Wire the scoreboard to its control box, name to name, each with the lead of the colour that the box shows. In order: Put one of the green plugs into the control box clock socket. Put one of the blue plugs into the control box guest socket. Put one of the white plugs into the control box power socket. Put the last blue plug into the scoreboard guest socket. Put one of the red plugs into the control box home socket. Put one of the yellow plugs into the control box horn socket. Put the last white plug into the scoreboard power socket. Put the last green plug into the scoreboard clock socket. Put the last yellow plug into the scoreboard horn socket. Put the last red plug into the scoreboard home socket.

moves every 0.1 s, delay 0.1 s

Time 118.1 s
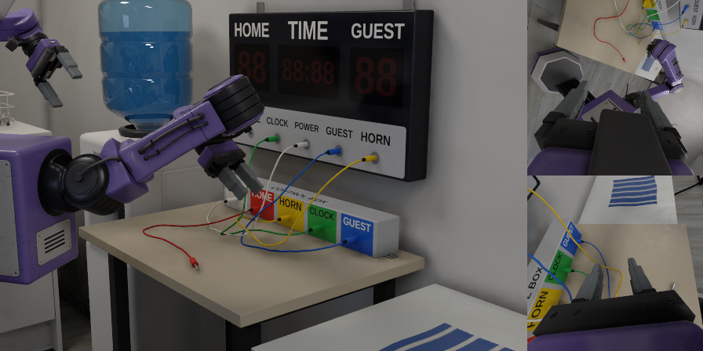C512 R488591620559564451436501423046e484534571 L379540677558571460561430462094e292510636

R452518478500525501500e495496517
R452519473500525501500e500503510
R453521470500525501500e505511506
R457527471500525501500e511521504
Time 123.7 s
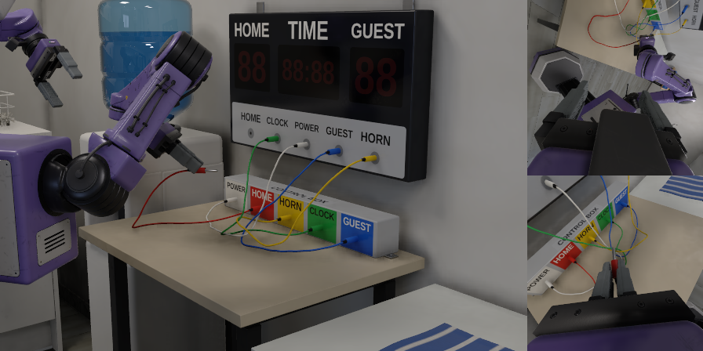C512 R460581656576564495495499400013e460517592 L379540677558571460561430462094e292510636

R504487552501473500500
R504487552501473500500
R503486553501473500500
R503487552500474500500
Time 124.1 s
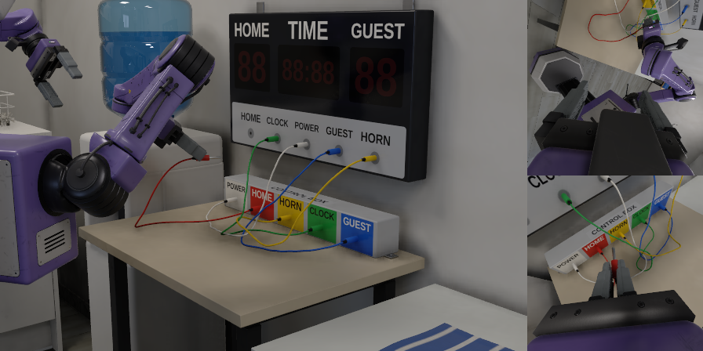C512 R461578671575564515520499402013e461518593 L379540677558571460561430462094e292510636

R505488553500474500500
R508488554501476500500
R515490557501479500500
R522492560501482500500
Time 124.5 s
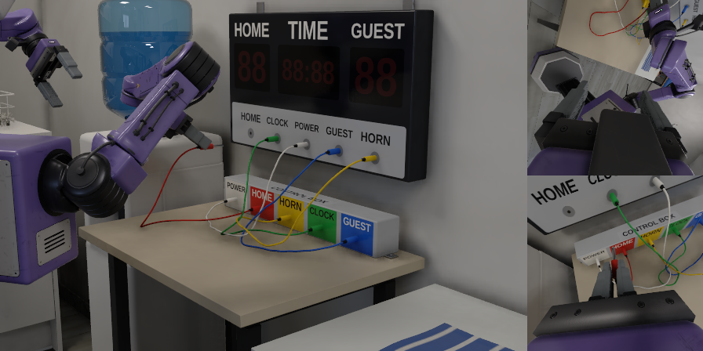C512 R463573690567564536548499412013e464523597 L379540677558571460561430462094e292510636

R530495562501486500500
R534496561501489500500
R534498553501492500500
R530499542501494500500
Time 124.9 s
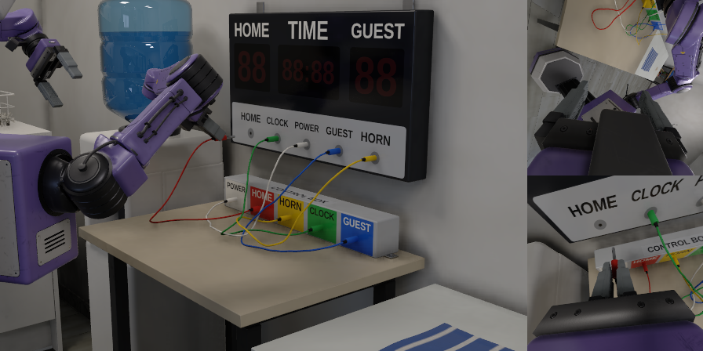C512 R470572707562565544558499419013e464528602 L379540677558571460561430462094e292510636

R523499528
R516500516
R509500508
R505500503501500500500
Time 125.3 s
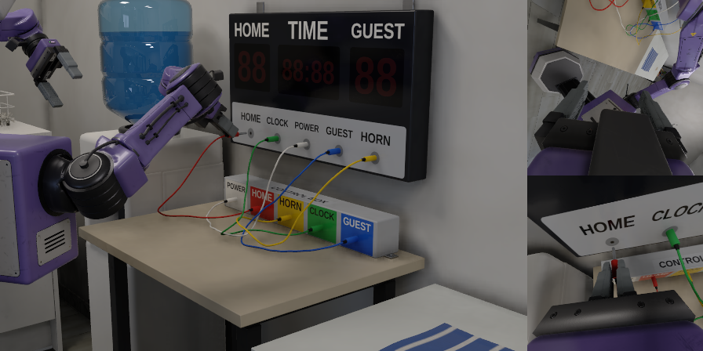C512 R477571716561564547562499421013e463533608 L379540677558571460561430462094e292510636

R502500501
hold
hold
R504500503
R508501506
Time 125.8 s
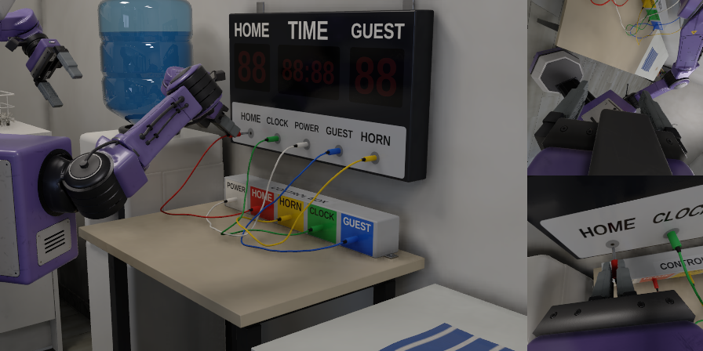C512 R478571717561564547562500421013e463533608 L379540677558571460561430462094e292510636

R513501510
R516501512
R517501513501499499500
R518501513
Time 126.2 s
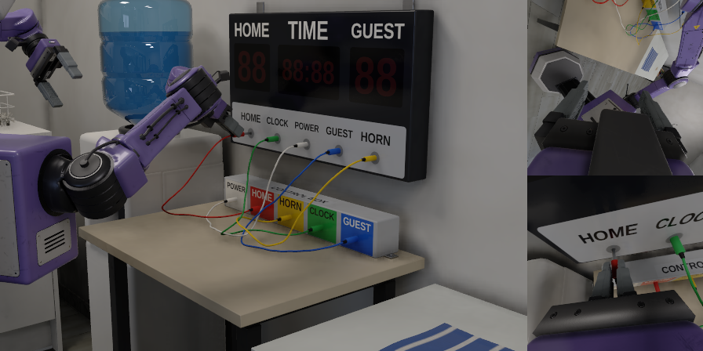C512 R481572720560564547562500421013e462536611 L379540677558571460561430462094e292510636

R519501514502500497500
R519501514503500497500
R518502513
R516503512
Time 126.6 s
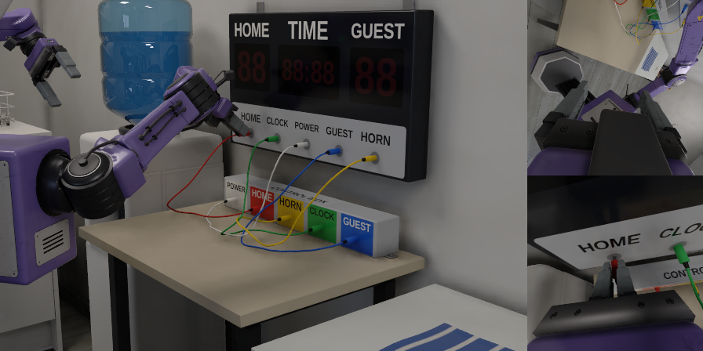C512 R484571721561564548562500421013e461537613 L378539676558571460560430462094e292510636

hold
hold
hold
hold
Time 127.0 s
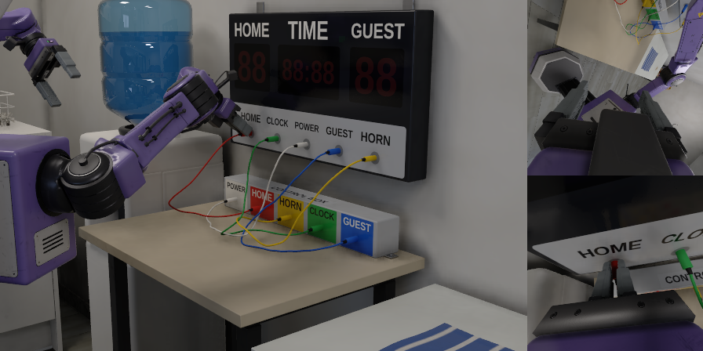C512 R486572723561563548562500422013e461538614 L378539676558571460560430462094e292510636

R504501503500500500500
R500500499499500501500
R499500499
hold
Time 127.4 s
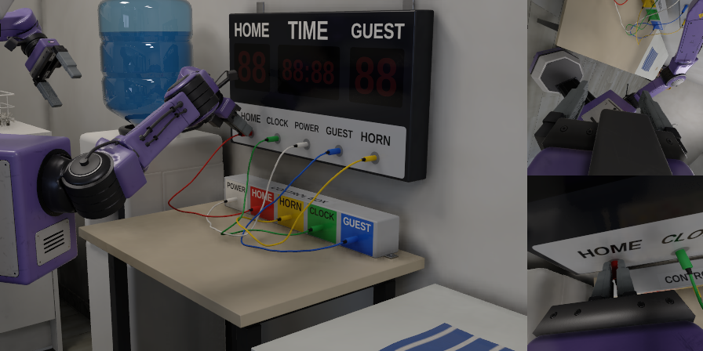C512 R486571723561563548562500422013e461538613 L379540677558571460561430462094e292510636

R499500499
hold
hold
R499500499499500501517
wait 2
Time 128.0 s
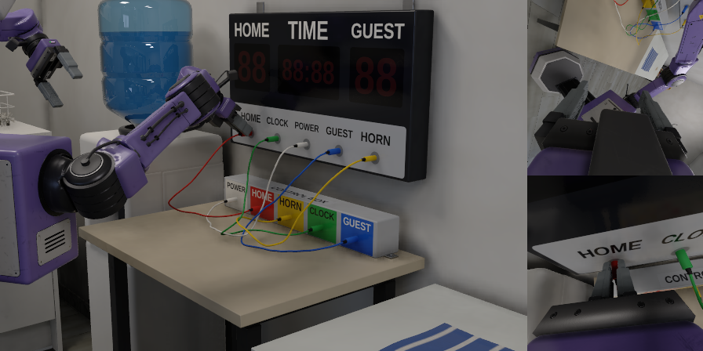C512 R486572723561564548562500422024e461537613 L379540677558571460561430462094e292510636

hold
hold
hold
R495499496500500500516
R490497492
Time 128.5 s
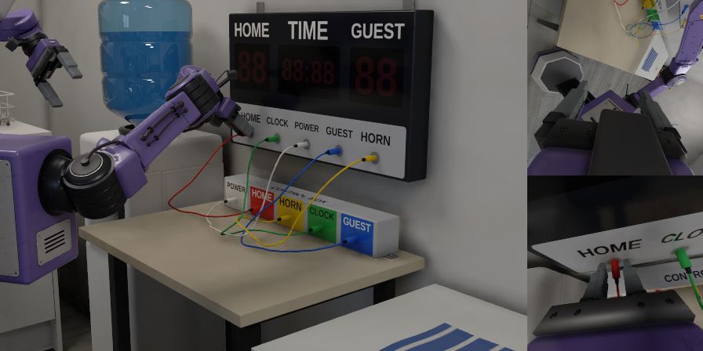C512 R485572723560564547562500422030e461537613 L379540677558571460561430462094e292510636

R481495483
R475493473501500499500
R474493462
R477493453502500498500
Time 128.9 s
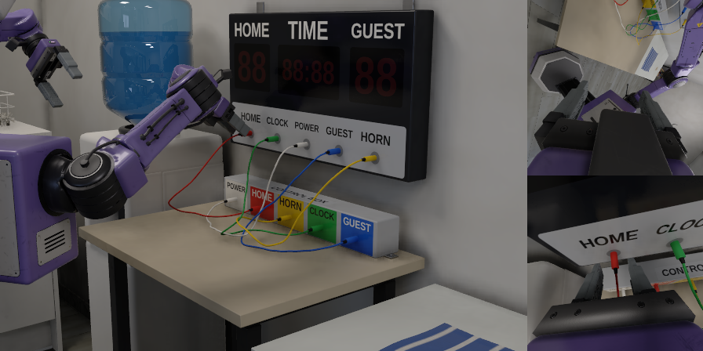C512 R481570718560564548562500422046e463534609 L379540677558571460561430462094e292510636

R483495445502500498500
R488497439502500497500
R492498436502500497500
R493498435502500496500
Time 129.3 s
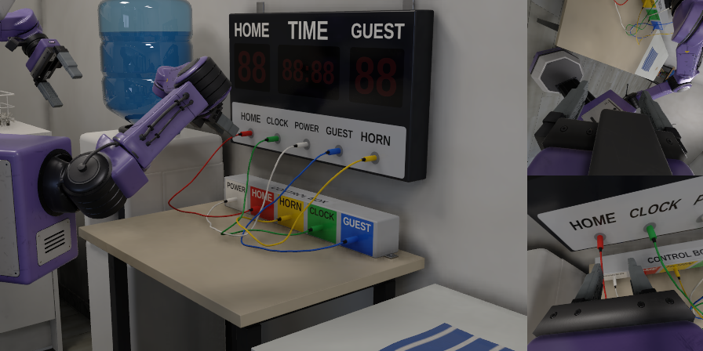C512 R475569703562561550562500422046e469528597 L379540677558571460560430462094e292510636

R493498435503501496500e517492447
R493499435503501496500e515495448
R494499437502501497500e516502450
R494499441502501497500e519512455
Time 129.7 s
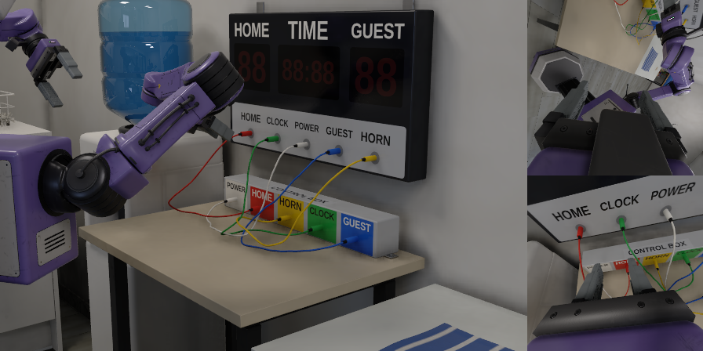C512 R473568682564557552563500422046e476525580 L379540677558571460560430462094e292511636

R496499452e519518466
R497500465501501498500e516519477
R498500479e511513487
R499500490
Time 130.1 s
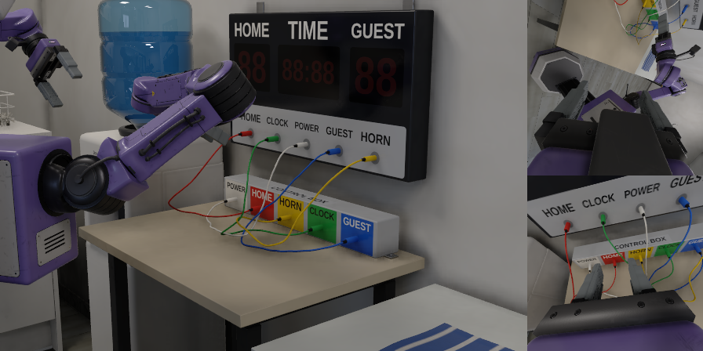C512 R471567665566553553562501422046e482531567 L379540677558571460561430462094e292511636

hold
hold
hold
hold
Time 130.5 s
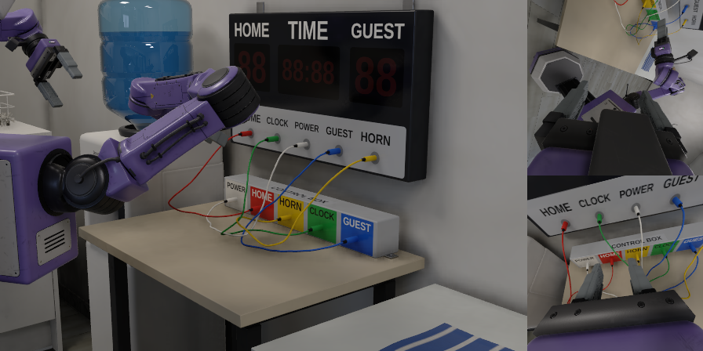C512 R471567664566553553562500422046e483532567 L379540677558571460561430462094e292510636

hold
hold
hold
hold
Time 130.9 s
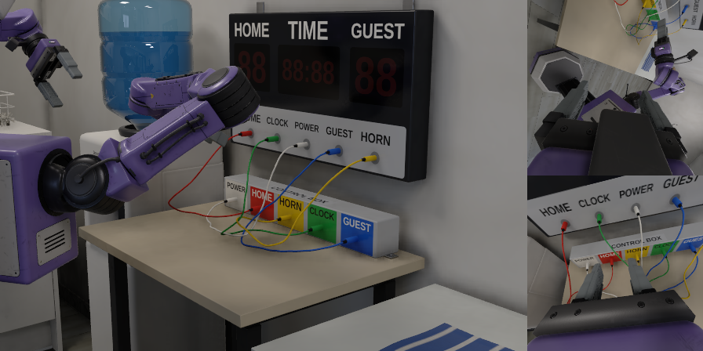C512 R471567664567553552562500421046e483531567 L379540677558571460561430462094e292510636

hold
hold
hold
hold
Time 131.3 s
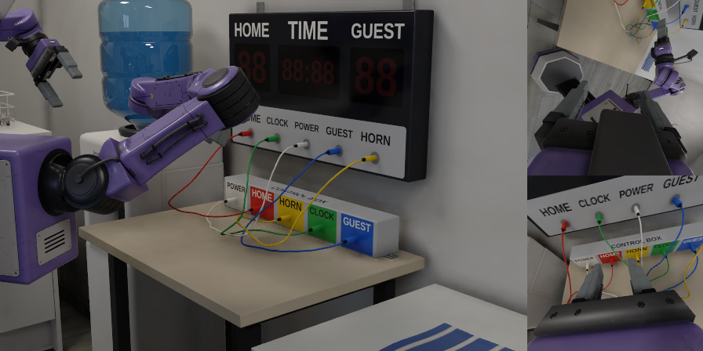C512 R471567664567553552562500421046e483531567 L379540677558571460561430462094e292510636

done
